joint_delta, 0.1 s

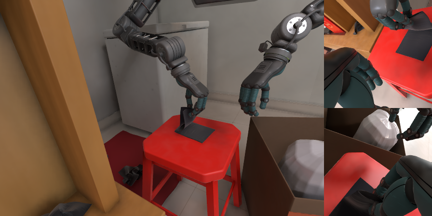R joints 13 46 -46 107 52 -56 -23, 398 -173 546, -8 -14 -99, 45 88 -16, 0, tips 15 36 125, 22 50 126, 4 49 126, -13 47 122. L joints 77 27 -118 100 42 -33 37, 452 9 578, 6 12 -99, -47 88 8, 38, tips 14 -20 124, 21 -73 125, 4 -74 125, -13 -73 122. Torso joints 180. Base. Camera 949 -189 819, -89 -16 -42, -13 99 -9

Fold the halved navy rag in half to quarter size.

R547428462437429422551500t501515495i498491496m500496498r500500500 L499499501500499499502499t500500500i500500500m500501500r500500500 B500500500
